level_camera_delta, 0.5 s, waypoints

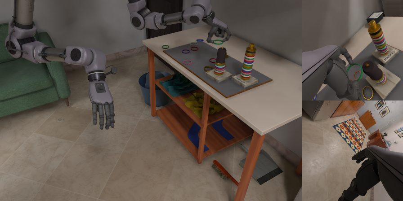R -202 598 713, -19 97 -15, 49 -4 -87, 96, tips 15 -12 123, 26 105 124, 5 106 125, -16 106 122, -40 102 103. L 316 515 1171, 0 100 0, -96 0 -29, 27, tips 16 -17 108, 24 -76 109, 5 -43 67, -12 -41 61, -27 -39 54. Base. Camera 1363, -2 59 80, 100 4 0

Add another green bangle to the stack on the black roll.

R500500500500500500500t500500500i500500500m500500500r500500500l500500500 L516513465500502500485t501497499i500504499m500500500r500501500l500500500 B500500500
